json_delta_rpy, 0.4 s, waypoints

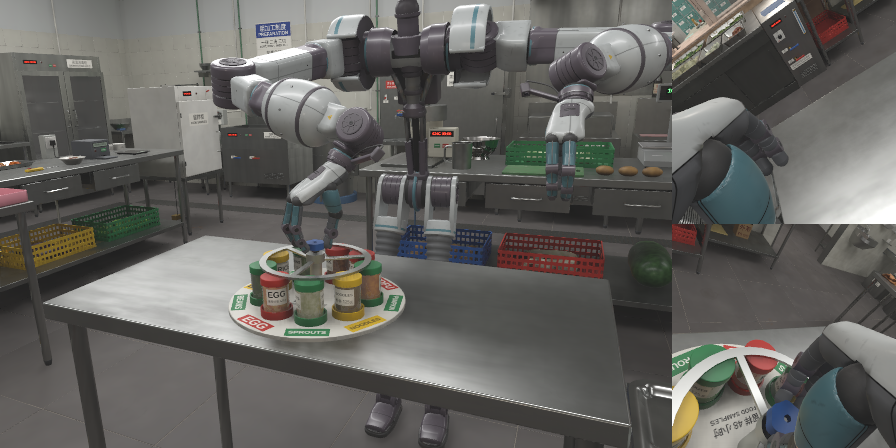R 724 -22 133, 1 1 -100, 65 -76 -1, 28, tips 20 32 153, 29 82 154, 5 79 154. L 579 440 248, 0 0 -100, -100 0 0, 75, tips 21 -11 153, 30 -105 155, 6 -106 155. Base. Camera 1666 423 445, -89 -37 -25, -38 92 -3

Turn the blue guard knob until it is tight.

{"right": {"position": {"x": 0.0, "y": -1.3, "z": 1.0}, "rotation": {"roll": -0.7, "pitch": 0.3, "yaw": -2.1}, "grip": 0.12, "thumb": {"thumb_x": -0.9, "thumb_y": 0.1, "thumb_z": 0.0}, "index": {"index_x": 0.0, "index_y": -0.9, "index_z": 0.0}, "middle": {"middle_x": 0.0, "middle_y": -0.9, "middle_z": 0.1}}, "left": {"position": {"x": -0.2, "y": -0.9, "z": 0.7}, "rotation": {"roll": -0.3, "pitch": -0.2, "yaw": 0.0}, "thumb": {"thumb_x": 0.1, "thumb_y": 0.3, "thumb_z": 0.0}, "index": {"index_x": 0.0, "index_y": -0.2, "index_z": 0.0}, "middle": {"middle_x": 0.0, "middle_y": -0.2, "middle_z": 0.0}}, "base": {"forward": 0.4, "left": 0.3, "turn_left": 0.0}}
